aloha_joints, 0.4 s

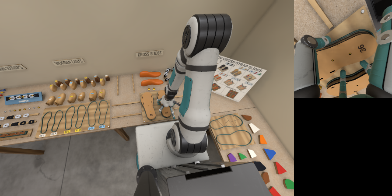R joints 6 31 142 0 7 -98, 364 -32 36, 0 0 -100, -3 100 0, 102, tips 0 -59 147, 112 -37 129, 34 48 147, -35 47 146, -109 -35 132. Torso joints 773. Base. Camera 8 177 862, 49 -7 -87, -15 -99 0
[0.109, 0.536, 2.476, 0.006, 0.129, -1.714, 0.64, 0.000, -0.059, 0.147, 0.112, -0.037, 0.129, 0.034, 0.048, 0.147, -0.035, 0.047, 0.146, -0.109, -0.035, 0.132, 0.773, 0.000, 0.000, 0.000]

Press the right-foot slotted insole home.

[0.127, 0.535, 2.476, 0.012, 0.129, -1.738, 0.64, 0.000, -0.059, 0.147, 0.112, -0.037, 0.129, 0.034, 0.048, 0.147, -0.035, 0.047, 0.147, -0.113, -0.037, 0.128, 0.773, 0.000, 0.000, 0.000]
